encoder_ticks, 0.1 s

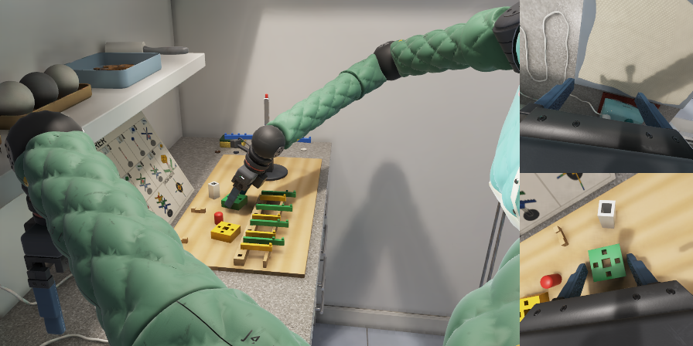R joints 56 66 -82 112 -143 65 78, 733 -415 39, 47 -15 -87, -31 -95 0, 72. L joints 70 50 -68 99 78 -98 46, 808 303 244, 0 0 -100, 0 100 0, 110. Torso joints 873. Base. Camera 488 787 642, 13 -91 -40, -99 -14 -2
2685,2795,1116,3328,424,2783,2933,72,2839,2616,1278,3177,2933,933,2570,110,873,0,0,2048

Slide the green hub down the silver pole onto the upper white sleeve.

2679,2792,1115,3322,412,2778,2937,32,2839,2616,1278,3179,2933,933,2571,110,874,0,0,2048
